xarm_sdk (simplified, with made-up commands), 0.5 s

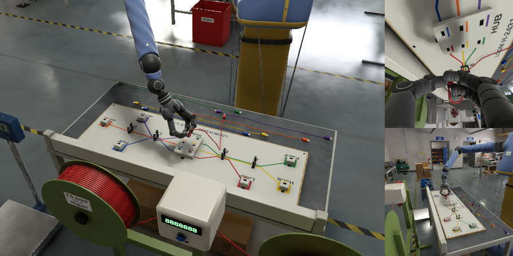R 814 -379 158, 25 56 -79, -85 52 10, 0, tips 0 -13 161, 15 -2 156, -15 15 162. Base. Camera 1975 -197 1184, -76 -10 -64, -13 99 0
arm.set_servo_cartesian([814.0, -378.9, 158.1, 172.9, 37.1, -125.7])
arm.set_gripper_position(0)
arm.move_thumb(0.0, -12.9, 160.8)
arm.move_index(15.2, -1.7, 156.4)
arm.move_middle(-15.2, 15.1, 161.9)
base.move(0.0, 0.0, 0.0)

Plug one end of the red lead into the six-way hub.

arm.set_servo_cartesian([815.8, -380.7, 143.1, 170.0, 37.8, -103.5])
arm.move_thumb(0.0, 6.1, 148.7)
arm.move_index(15.2, -9.2, 150.6)
arm.move_middle(-15.2, -11.0, 143.9)
